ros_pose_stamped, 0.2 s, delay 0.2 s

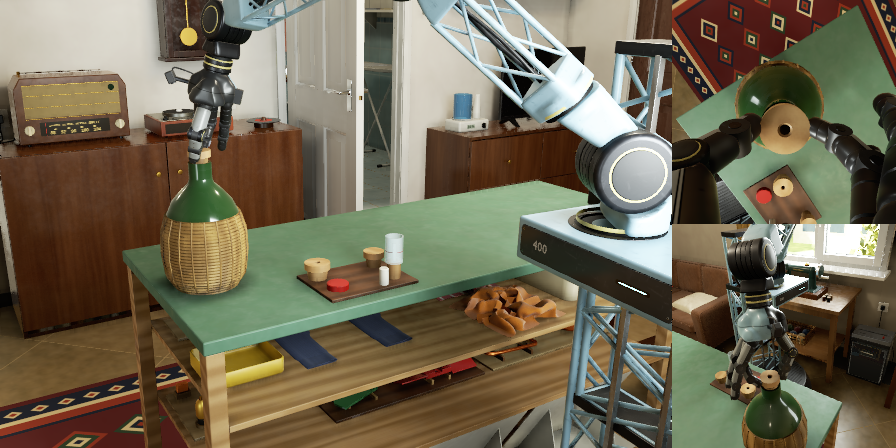R 612 -646 314, 23 -17 -96, -49 -87 4, 41, tips 0 -33 176, 30 95 176, 0 32 178, -30 98 176. Base. Camera 992 851 612, -41 -86 -30, -90 43 -1
pose: {position: {x: 0.6123, y: -0.6459, z: 0.3136}, orientation: {x: 0.958, y: -0.250, z: 0.132, w: 0.053}}
gripper: {position: 0.0414}
thumb: {thumb_x: 0.0000, thumb_y: -0.0327, thumb_z: 0.1755}
index: {index_x: 0.0303, index_y: 0.0947, index_z: 0.1761}
middle: {middle_x: 0.0000, middle_y: 0.0320, middle_z: 0.1779}
ring: {ring_x: -0.0303, ring_y: 0.0977, ring_z: 0.1755}
base: {forward: 0.0000, left: 0.0000, turn_left: 0.000}

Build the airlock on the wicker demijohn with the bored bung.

pose: {position: {x: 0.6133, y: -0.6452, z: 0.3023}, orientation: {x: 0.958, y: -0.250, z: 0.132, w: 0.054}}
gripper: {position: 0.0289}
thumb: {thumb_x: 0.0000, thumb_y: -0.0338, thumb_z: 0.1755}
index: {index_x: 0.0303, index_y: 0.0945, index_z: 0.1762}
middle: {middle_x: 0.0000, middle_y: 0.0321, middle_z: 0.1789}
ring: {ring_x: -0.0303, ring_y: 0.0973, ring_z: 0.1757}
base: {forward: 0.0001, left: 0.0000, turn_left: 0.000}
